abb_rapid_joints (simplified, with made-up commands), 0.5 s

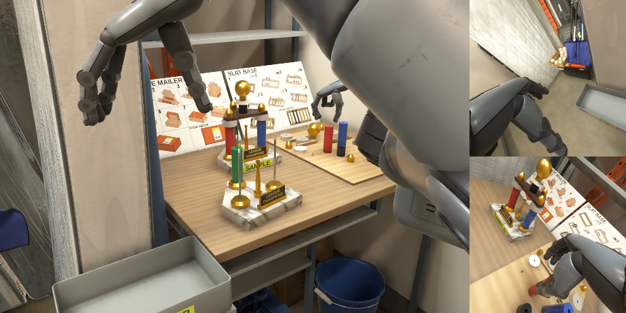R joints 35 94 -41 109 82 -44 20, 597 -399 155, 3 1 -100, 98 20 3, 47, tips 16 15 124, 26 78 125, 6 78 124, -13 40 67. L joints 100 147 -61 124 -84 100 -132, 291 441 408, 0 -1 -100, -64 -77 1, 96, tips 17 13 122, 29 -106 123, 6 -107 125, -18 -107 121. Torso joints 605. Base. Camera -77 650 509, 68 -62 -38, -68 -73 -3
T_ROB_R: MoveAbsJ [35.4,94.4,-40.7,108.8,82.0,-44.2,20.0], v10, fine, tool0;
T_ROB_R: g_MoveTo 46.9;
T_ROB_R: Set_thumb [16.2,14.9,123.7];
T_ROB_R: Set_index [26.4,78.5,124.6];
T_ROB_R: Set_middle [5.6,78.2,124.3];
T_ROB_R: Set_ring [-13.1,40.1,66.6];
T_ROB_L: MoveAbsJ [100.0,146.7,-60.5,123.7,-83.6,100.3,-132.3], v10, fine, tool0;
T_ROB_L: g_MoveTo 96.0;
T_ROB_L: Set_thumb [16.9,12.7,121.9];
T_ROB_L: Set_index [29.1,-106.0,123.5];
T_ROB_L: Set_middle [5.6,-106.9,124.6];
T_ROB_L: Set_ring [-18.0,-107.0,121.0];
Set_torso [604.7];
Set_base [0.0,0.0,0.0];

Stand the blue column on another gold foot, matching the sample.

T_ROB_R: MoveAbsJ [31.6,95.4,-38.3,93.8,98.7,-43.0,-3.7], v300, fine, tool0;
T_ROB_R: g_MoveTo 47.0;
T_ROB_R: Set_thumb [16.4,14.1,123.7];
T_ROB_R: Set_index [26.3,78.5,124.6];
T_ROB_R: Set_middle [5.6,78.2,124.2];
T_ROB_R: Set_ring [-13.3,40.0,66.0];
T_ROB_L: MoveAbsJ [100.0,146.7,-60.6,123.7,-83.7,100.2,-132.4], v10, fine, tool0;
